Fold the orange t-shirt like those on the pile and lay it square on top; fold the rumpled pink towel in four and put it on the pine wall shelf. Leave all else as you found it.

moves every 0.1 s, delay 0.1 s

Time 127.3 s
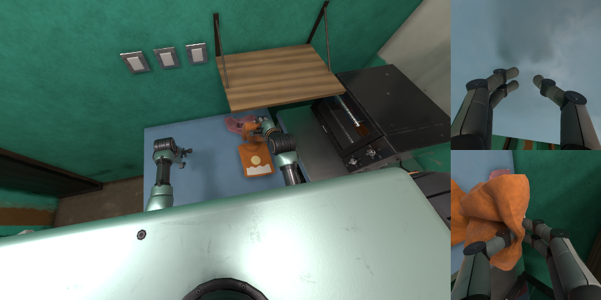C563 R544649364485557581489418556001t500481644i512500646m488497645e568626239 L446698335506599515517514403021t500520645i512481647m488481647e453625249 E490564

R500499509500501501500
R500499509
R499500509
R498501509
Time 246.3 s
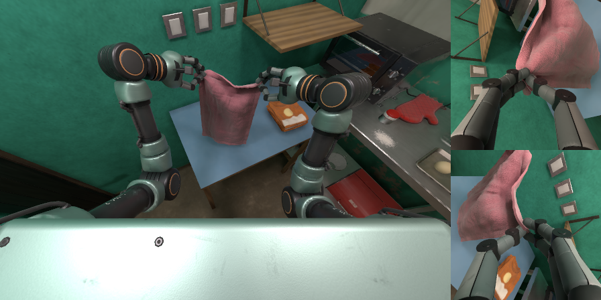C560 R533577360449545573511419557000t500493646i512503646m488502647e562620277 L482577370554554564489581442000t500509646i512498647m488493647e456611288 E500560

R501492498501501500500
L500497499
hold
hold
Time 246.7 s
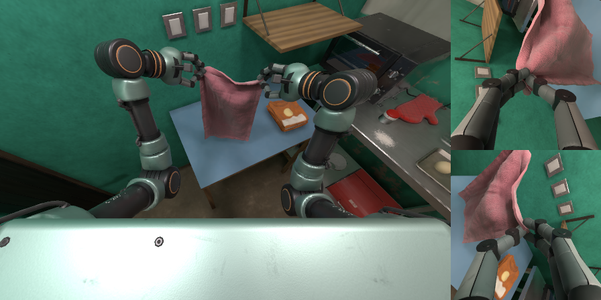C560 R533575360450544574511418556000t500493646i512503646m488502647e562619279 L483575370555552565488582444000t500509646i512498647m488493647e456611289 E500560

L500499498
hold
hold
hold
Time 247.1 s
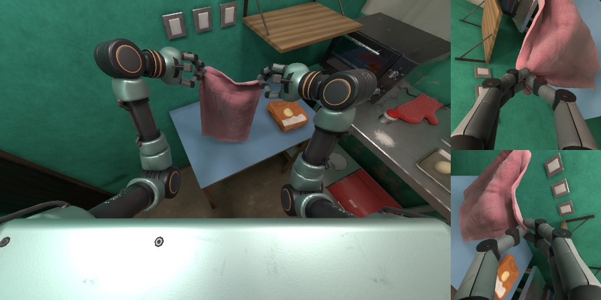C560 R533575360449544574511418557000t500493646i512503646m488502647e562619279 L483575370555552565488582444000t500509646i512498647m488493647e456611289 E500560

hold
hold
hold
hold
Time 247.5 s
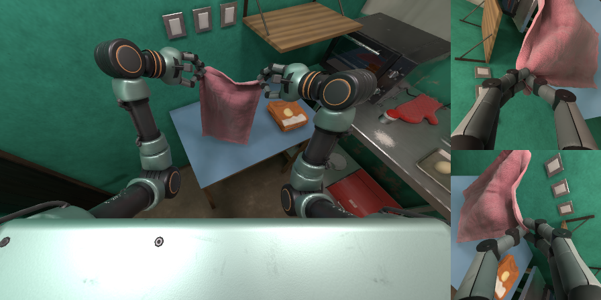C560 R533575360449544574511418557000t500493646i512503646m488502647e562619279 L483575370555552565488582444000t500509646i512498647m488493647e456611289 E500560

hold
hold
hold
hold
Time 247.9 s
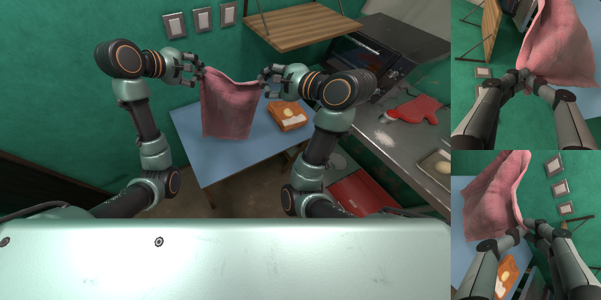C560 R533575360449544574511418557000t500493646i512503646m488502647e562619279 L483575370555552565488582444000t500509646i512498647m488493647e456611289 E500560

hold
hold
hold
hold
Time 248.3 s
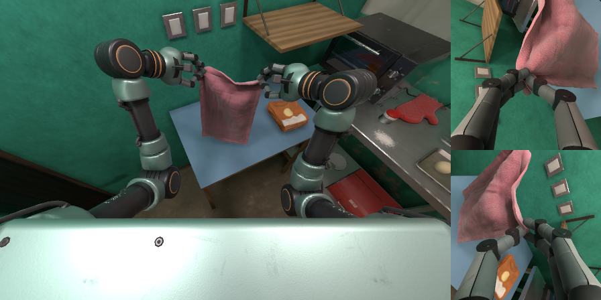C560 R533575360449544574511418557000t500493646i512503646m488502647e562619279 L483575370555552565488582444000t500509646i512498647m488493647e456611289 E500560

hold
hold
hold
hold
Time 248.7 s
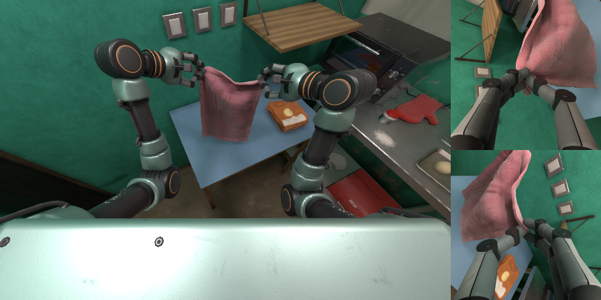C560 R533575360449544574511418557000t500493646i512503646m488502647e562619279 L483575370555552565488582444000t500509646i512498647m488493647e456611289 E500560

hold
hold
hold
hold
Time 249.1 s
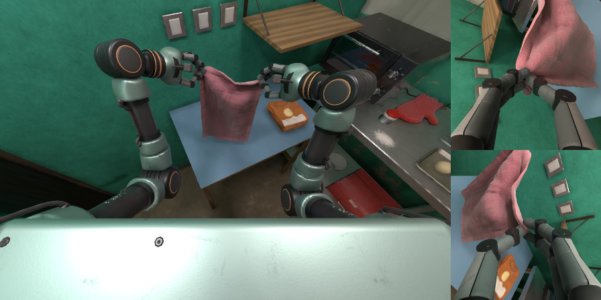C560 R533575360449544574511418557000t500493646i512503646m488502647e562619279 L483575370555552565488582444000t500509646i512498647m488493647e456611289 E500560

hold
hold
hold
hold
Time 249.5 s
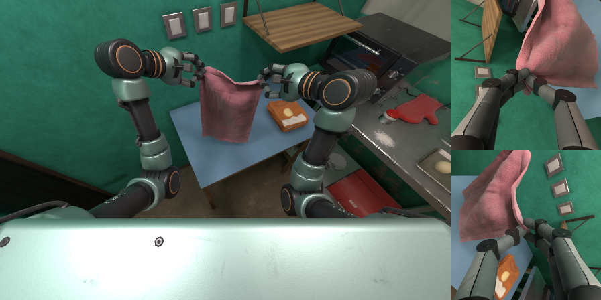C560 R533575360449544574511418557000t500493646i512503646m488502647e562619279 L483575370555552565488582444000t500509646i512498647m488493647e456611289 E500560

hold
hold
hold
hold
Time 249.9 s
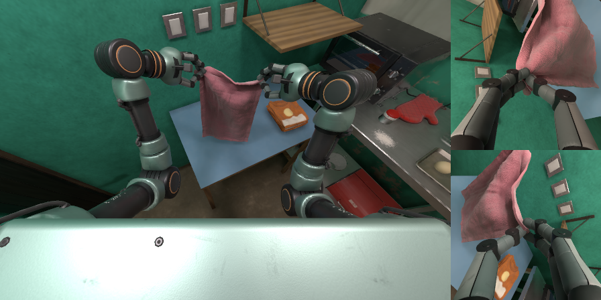C560 R533575360449544574511418557000t500493646i512503646m488502647e562619279 L483575370555552565488582444000t500509646i512498647m488493647e456611289 E500560

hold
hold
R500502498 L500502499
R500509498e499510499 L500509499e499509500
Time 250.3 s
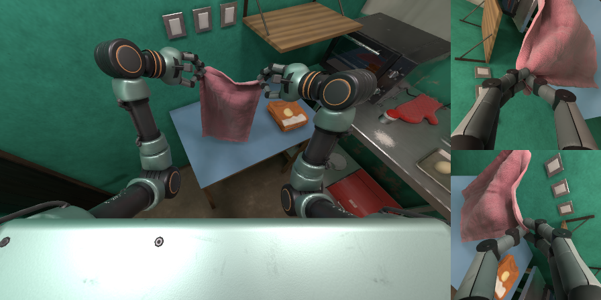C560 R533575360449544574511418556000t500493646i512503646m488502647e562619279 L483575370555552565488582444000t500509646i512498647m488493647e456611289 E500560

R500517499e499518500 L500516498e499517501
R500521499e500522501 L500521499e499521501
R500517499e500520502 L500518500e499519502
R500511499e500514503 L500511499e499513503
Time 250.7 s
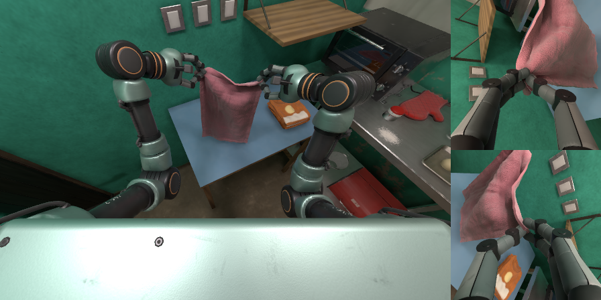C560 R533576360450544574511418557000t500493646i512503646m488502647e562618278 L483576370555552565488582444000t500509646i512498647m488493647e456610289 E500560

hold
hold
hold
hold
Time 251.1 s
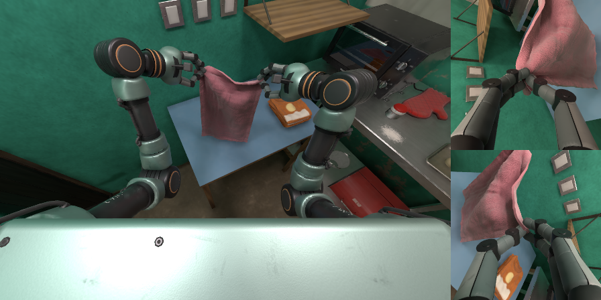C560 R533575360449544574511418556000t500493646i512503646m488502647e562619279 L483574370555552565488582444000t500509646i512498647m488493647e456610289 E500560

hold
L500500499
hold
hold
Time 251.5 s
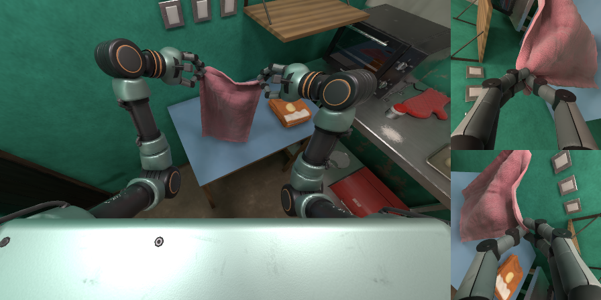C560 R533575360449544574511418557000t500493646i512503646m488502647e562619279 L483575370555552565488582444000t500509646i512498647m488493647e456611289 E500560

hold
hold
hold
hold
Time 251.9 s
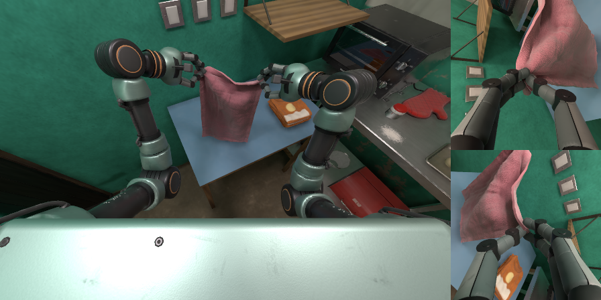C560 R533575360449544574511418556000t500493646i512503646m488502647e562619279 L483575370555552565488582444000t500509646i512498647m488493647e456611289 E500560

R503503497 L499505498
R506507496 L498511498
R507508498 L498513498
R506507502 L499513498
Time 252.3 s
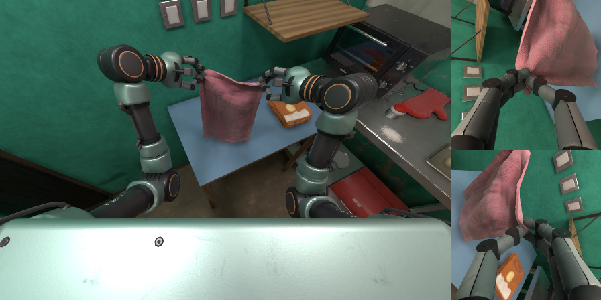C560 R535577359450544574511418556000t500493646i512503646m488502647e566620277 L482578370555552565488582444000t500509646i512498647m488493647e455612287 E500560

R504509507 L499513499
R502510510 L499513502499500500500
R502510513 L500513506
R502511514499500500500 L501513511
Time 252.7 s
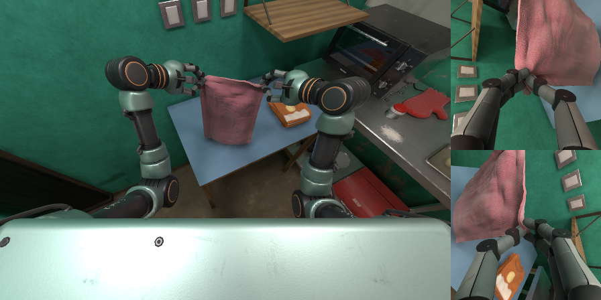C560 R536581363449544574511418557000t500493646i512503646m488502647e570621275 L482584371555553565488582443000t500509646i512498647m488493647e454615284 E500560

R502512515 L503513516
R503513516 L505513519499500500500
R504514516 L505514519
R504515517499501500500 L505516519
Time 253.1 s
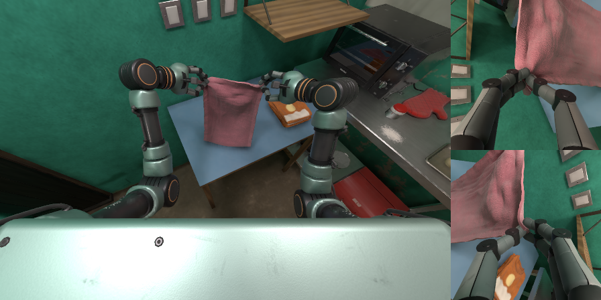C560 R538587371449545573511419558000t500493646i512503646m488502647e572620275 L484590379555554564488581442000t500509646i512498647m488493647e455615284 E500560

R504516518 L504517519500500500500
R504517520 L504519520499500500500
R504518521500500501500 L504519521
R505519521499500501500 L505520523499499501500
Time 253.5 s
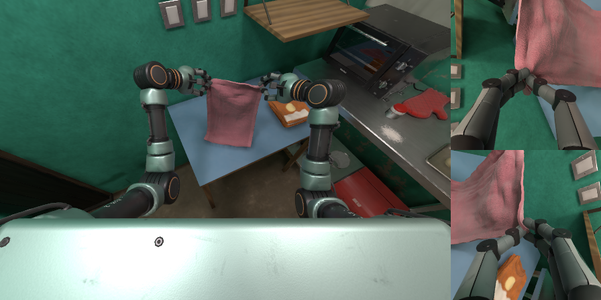C560 R539595380449546573512420558000t500493646i512503646m488502647e572620276 L485599388555555563488580441000t500509646i512498647m488493647e455613286 E500560

R505518521499500500500 L505520522
R505518521 L505520522500499501500t500485493i500511494m500511495
R505519521 L504521522500498501500t500483491i500513493m500513494
R504519520499500500500 L504520522500498501500t500485493i500511494m500511495
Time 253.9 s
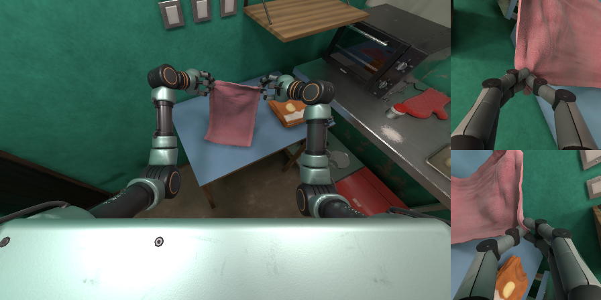C560 R541604389449546572512421559000t500493646i512503646m488502647e573618279 L488608398553556563488579440000t500508646i512498647m488493647e456611289 E500560

R504518520 L505520521500499501500t500487494i500510495m500510496
R504518519 L505519520500499501500t500484493i500512494m500512495
R504518517499501500500 L504518519499499501500t500482491i500514493m500514494
R504516516 L503517517499499501500t500484493i500512494m500512495
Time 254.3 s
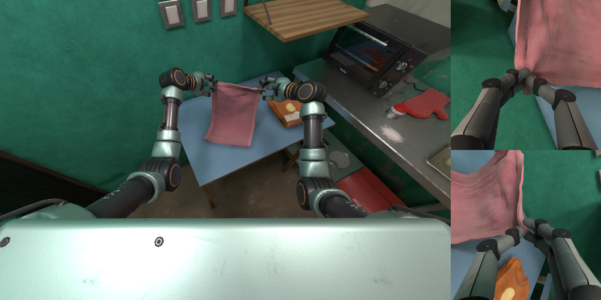C560 R543612398449547572512421560000t500493646i512503646m488502647e574616282 L490618408551557564488578439000t500508646i512498647m488492647e456607293 E500560

R503515515499500500500 L503516516499499501500t500486493i500511494m500511495
R503515514499500500500 L503516515499499501500t500487494i500510495m500510496
R503514512499500501500 L503514513499499501500t500486493i500511494m500511495
R502513510499500501500 L502514511t500487494i500510495m500510496
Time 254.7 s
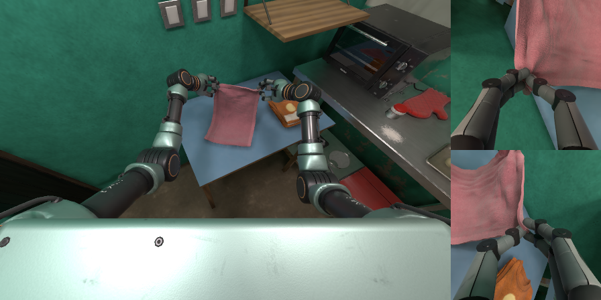C560 R545620405449549571512423562000t500493646i512503646m488502647e573614286 L491625416550559563487577438000t500508646i512498647m488492647e456601299 E500560

R502512508499500500500 L502513509499500501500
R501511507498500500500 L501513507499499501500
R501511506 L501511506499499501500
R501510505499501500500 L501510506498500501500
